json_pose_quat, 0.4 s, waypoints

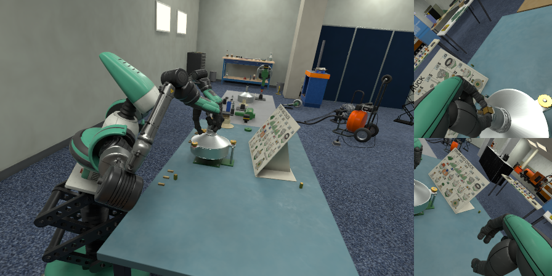R 418 -303 317, 13 13 -98, 97 20 16, 36, tips 15 21 125, 23 72 126, 6 72 125, -10 40 66, -21 39 60. L 533 72 241, 1 0 -100, -63 77 -1, 4, tips 16 -34 123, 16 -61 124, 7 -43 72, -10 -40 64, -21 -39 57. Base. Camera 218 -1064 598, 24 90 -37, 97 -22 8
{"right": {"position": [0.418, -0.303, 0.317], "rotation": [0.013, 0.626, 0.775, 0.091], "gripper": 0.036, "thumb": [0.015, 0.021, 0.125], "index": [0.023, 0.072, 0.126], "middle": [0.006, 0.072, 0.125], "ring": [-0.010, 0.040, 0.066], "little": [-0.021, 0.039, 0.060]}, "left": {"position": [0.533, 0.072, 0.241], "rotation": [0.005, -0.337, 0.941, -0.003], "gripper": 0.004, "thumb": [0.016, -0.034, 0.123], "index": [0.016, -0.061, 0.124], "middle": [0.007, -0.043, 0.072], "ring": [-0.010, -0.040, 0.064], "little": [-0.021, -0.039, 0.057]}, "base": [0.000, 0.000, 0.000]}

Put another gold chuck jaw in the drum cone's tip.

{"right": {"thumb": [0.014, 0.021, 0.125]}, "left": {"position": [0.532, 0.075, 0.292], "rotation": [0.005, -0.343, 0.939, -0.006], "gripper": 0.011, "thumb": [0.015, -0.028, 0.124], "index": [0.015, -0.066, 0.126], "middle": [0.006, -0.043, 0.074], "ring": [-0.010, -0.040, 0.066], "little": [-0.021, -0.039, 0.059]}}
